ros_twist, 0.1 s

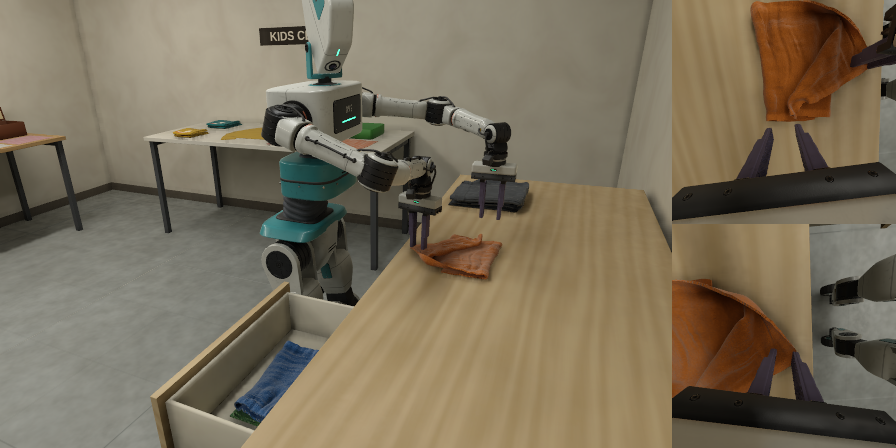R 374 22 816, 0 0 -100, -97 22 0, 28. L 574 134 907, 0 0 -100, -100 -1 0, 40. Base. Camera 740 -1341 1436, -41 84 -36, 91 42 -3

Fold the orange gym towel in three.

right_twist: {linear: {x: 0.000, y: 0.001, z: -0.012}, angular: {x: 0.00, y: 0.00, z: 0.00}}
right_gripper: {position: 0.025}
left_twist: {linear: {x: 0.000, y: 0.000, z: 0.000}, angular: {x: 0.00, y: 0.00, z: 0.00}}
left_gripper: {position: 0.040}
cmd_vel: {linear: {x: 0.000, y: 0.000}, angular: {z: 0.00}}
